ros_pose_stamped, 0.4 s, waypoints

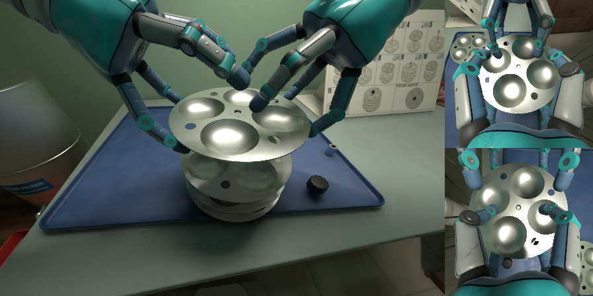R 334 -90 168, 2 61 -79, 71 -57 -43, 85, tips 0 -49 123, 49 0 123, 0 49 123, -49 0 123. L 334 -6 183, -1 -77 -64, -72 -43 54, 114, tips 0 63 123, 63 0 123, 0 -64 123, -64 0 123. Base. Head -6 42. Camera 160 -9 257, 74 -8 -67, -10 -99 0
right_pose: {position: {x: 0.3342, y: -0.0903, z: 0.1682}, orientation: {x: -0.875, y: -0.359, z: -0.131, w: 0.296}}
right_gripper: {position: 0.0846}
right_thumb: {thumb_x: 0.0000, thumb_y: -0.0494, thumb_z: 0.1229}
right_index: {index_x: 0.0493, index_y: 0.0000, index_z: 0.1234}
right_middle: {middle_x: 0.0000, middle_y: 0.0486, middle_z: 0.1225}
right_ring: {ring_x: -0.0488, ring_y: 0.0000, ring_z: 0.1226}
left_pose: {position: {x: 0.3342, y: -0.0065, z: 0.1830}, orientation: {x: 0.831, y: -0.359, z: 0.161, w: 0.394}}
left_gripper: {position: 0.1139}
left_thumb: {thumb_x: 0.0000, thumb_y: 0.0635, thumb_z: 0.1234}
left_index: {index_x: 0.0634, index_y: 0.0000, index_z: 0.1232}
left_middle: {middle_x: 0.0000, middle_y: -0.0638, middle_z: 0.1232}
left_ring: {ring_x: -0.0640, ring_y: 0.0000, ring_z: 0.1234}
base: {forward: 0.0000, left: 0.0000, turn_left: 0.000}
head: {pan: -0.104, tilt: 0.734}

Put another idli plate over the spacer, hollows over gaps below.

right_pose: {position: {x: 0.3339, y: -0.0900, z: 0.1622}, orientation: {x: -0.875, y: -0.359, z: -0.131, w: 0.296}}
right_gripper: {position: 0.0854}
right_thumb: {thumb_x: 0.0000, thumb_y: -0.0496, thumb_z: 0.1233}
right_index: {index_x: 0.0496, index_y: 0.0000, index_z: 0.1234}
right_middle: {middle_x: 0.0000, middle_y: 0.0496, middle_z: 0.1235}
right_ring: {ring_x: -0.0487, ring_y: 0.0000, ring_z: 0.1235}
left_pose: {position: {x: 0.3339, y: -0.0072, z: 0.1770}, orientation: {x: 0.831, y: -0.358, z: 0.161, w: 0.394}}
left_gripper: {position: 0.1135}
left_thumb: {thumb_x: 0.0000, thumb_y: 0.0636, thumb_z: 0.1236}
left_index: {index_x: 0.0637, index_y: 0.0000, index_z: 0.1231}
left_middle: {middle_x: 0.0000, middle_y: -0.0633, middle_z: 0.1234}
left_ring: {ring_x: -0.0636, ring_y: 0.0000, ring_z: 0.1233}
